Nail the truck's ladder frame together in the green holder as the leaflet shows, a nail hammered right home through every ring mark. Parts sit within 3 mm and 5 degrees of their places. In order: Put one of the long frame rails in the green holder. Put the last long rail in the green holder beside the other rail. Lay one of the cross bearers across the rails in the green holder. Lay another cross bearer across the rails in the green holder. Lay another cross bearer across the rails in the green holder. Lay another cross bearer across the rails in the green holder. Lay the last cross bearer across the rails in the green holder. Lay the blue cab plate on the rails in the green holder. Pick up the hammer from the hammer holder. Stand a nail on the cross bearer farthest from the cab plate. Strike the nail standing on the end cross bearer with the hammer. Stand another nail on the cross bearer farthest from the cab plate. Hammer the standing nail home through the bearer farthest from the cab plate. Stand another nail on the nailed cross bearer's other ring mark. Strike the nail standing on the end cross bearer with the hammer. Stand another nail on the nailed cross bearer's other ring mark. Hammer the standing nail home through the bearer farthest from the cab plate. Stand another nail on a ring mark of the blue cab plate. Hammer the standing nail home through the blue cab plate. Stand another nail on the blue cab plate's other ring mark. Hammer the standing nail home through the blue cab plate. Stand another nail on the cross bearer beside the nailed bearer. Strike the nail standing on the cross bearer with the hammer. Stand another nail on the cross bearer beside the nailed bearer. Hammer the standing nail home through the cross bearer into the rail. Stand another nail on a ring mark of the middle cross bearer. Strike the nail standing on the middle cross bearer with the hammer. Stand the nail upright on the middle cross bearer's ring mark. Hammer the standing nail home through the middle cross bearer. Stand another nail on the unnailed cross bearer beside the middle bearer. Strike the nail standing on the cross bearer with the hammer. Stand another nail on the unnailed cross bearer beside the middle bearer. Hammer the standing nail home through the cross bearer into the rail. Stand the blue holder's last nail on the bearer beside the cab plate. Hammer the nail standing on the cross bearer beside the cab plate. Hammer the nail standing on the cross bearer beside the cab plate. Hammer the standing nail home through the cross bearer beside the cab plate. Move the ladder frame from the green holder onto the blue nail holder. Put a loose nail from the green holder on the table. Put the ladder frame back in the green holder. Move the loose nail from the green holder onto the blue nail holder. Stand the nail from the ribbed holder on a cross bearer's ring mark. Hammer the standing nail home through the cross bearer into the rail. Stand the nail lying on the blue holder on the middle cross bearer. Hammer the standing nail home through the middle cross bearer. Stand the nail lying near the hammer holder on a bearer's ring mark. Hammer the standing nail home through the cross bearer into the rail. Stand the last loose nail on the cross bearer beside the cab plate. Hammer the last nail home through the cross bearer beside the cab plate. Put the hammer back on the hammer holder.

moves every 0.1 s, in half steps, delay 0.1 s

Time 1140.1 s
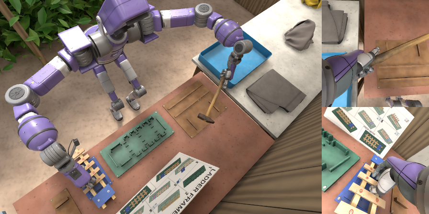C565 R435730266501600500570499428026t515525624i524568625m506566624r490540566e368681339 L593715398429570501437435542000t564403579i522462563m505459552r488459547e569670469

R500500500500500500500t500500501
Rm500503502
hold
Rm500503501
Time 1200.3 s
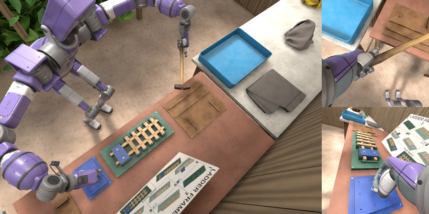C565 R437734271496598521598500518000t517540606i519550607m507544566r490542558e356682296 L535715445435570471425435511000t564403579i522462563m506459552r488459547e483670500

R485522504494480499500
R489516505496484500500
hold
hold
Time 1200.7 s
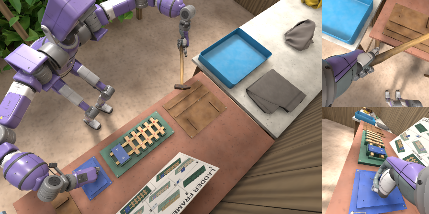C565 R435738272495598517596500529000t517540606i519550607m507544566r490542558e356683296 L535715445435570471425435511000t564403579i522462563m506459552r488459547e483670500

hold
R500502500
R500504500
R498506500
R498506500
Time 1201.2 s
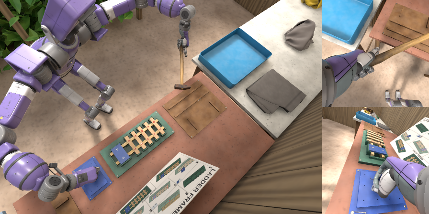C565 R435739272495598517596500529000t517540606i519550607m507544566r490542558e356683296 L535715445435570471425435511000t564403579i522462563m506459552r488459547e483670500

hold
R500502500
R500502500
R500504500
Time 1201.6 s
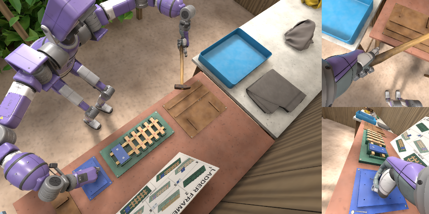C565 R435739272495598517596500529000t517540606i519550607m507544566r490542558e357683296 L535715445435570471425435511000t564403579i522462563m506459552r488459547e483670500

hold
R500500500
Rr500500501
Rm500500501
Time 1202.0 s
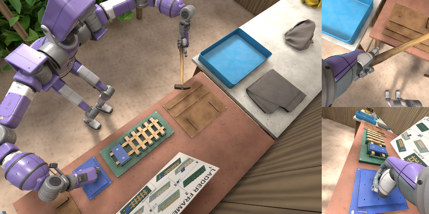C565 R435739272495598517596500529000t517540606i520549607m507544566r490542559e357683296 L535715445435570471425435511000t564403579i522462563m506459552r488459547e483670500

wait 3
Rt500502499i500498499
Rt500501500i500499500
Rt500499500i500501500
Rt500498500i500502500
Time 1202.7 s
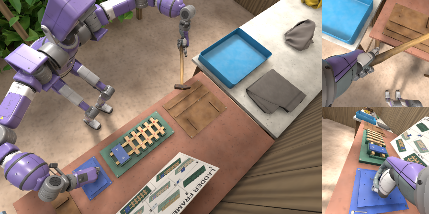C565 R435739272495598517596500529000t517540606i520550607m507544567r490542559e357683296 L535715445435570471425435511000t564403579i522462563m506459552r488459547e483670500

R500500500t500497500i500503500
Rt500497500i499503500
Rt500493500i499508500m500500501r500499501
Rt500492502i498509501m500500502r500499504
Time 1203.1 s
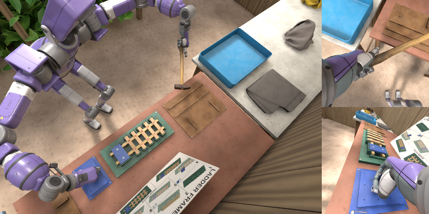C565 R435739272495598517596500529000t517536606i519554607m507544567r490542559e357683296 L535715445435570471425435511000t564403579i522462563m506459552r488459547e483670500

Rt500495501i499507501m499501504r500499505
Rm499501504r500499505
Rm500500505
R500500500
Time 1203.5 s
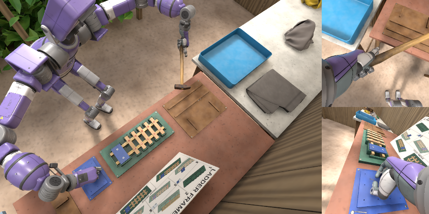C565 R435739272495598517596500529005t517532606i518561608m506544572r490540565e357683296 L535715445435570471425435511000t564403579i522462563m506459552r488459547e483670500

R500498500m500500502r500500501
R500492500t501500500m500500501
R500484500
R498476500t500501500
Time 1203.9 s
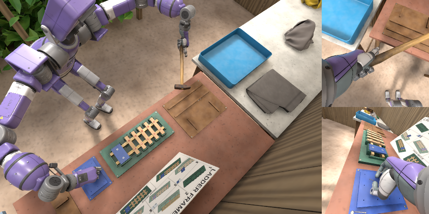C565 R435737272494598517596500529005t518532606i518561608m507544574r490540566e356683296 L535715445435570471425435511000t564403579i522462563m506459552r488459547e483670500

R498470500
R500468500
R502470500
R500482500
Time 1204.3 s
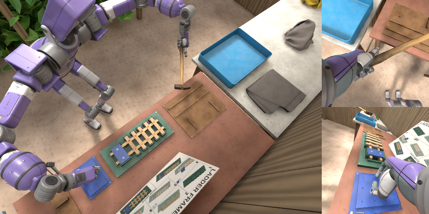C565 R435731272495598517596500529005t517533607i518561608m507544574r490540566e356682296 L535715445435570471425435511000t564403579i522462563m506459552r488459547e483670500

hold
hold
R502498502 L500496500
R512484517 L500482500
R526470535 L500464500
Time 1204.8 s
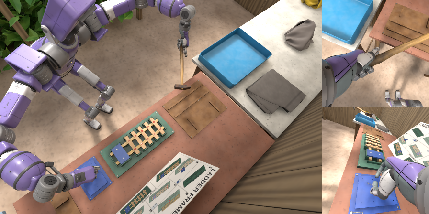C565 R435730273494598517596500529005t517533607i518561608m507544574r490540566e356682296 L535715445435570471425435511000t564403579i522462563m506459552r488459547e483669500

R542464553498504498500 L500456500
R553470564496510498500 L500456500
R563482571496518498500 L500454500
R570492574494524497500 L500454500
